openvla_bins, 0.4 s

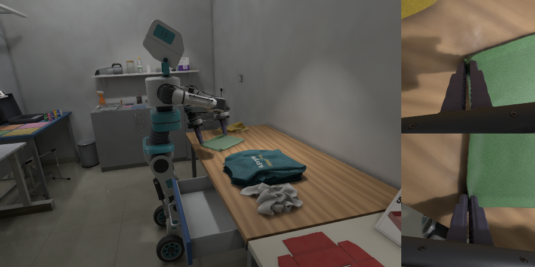R 5 61 1673, 33 93 18, 63 -8 -78, 4. L 196 -1 1842, 20 98 5, 65 -9 -76, 8. Base. Camera 1381, -5 -95 -29

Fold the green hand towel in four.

126 127 130 128 128 128 28 126 127 130 128 128 128 95 128 128 128
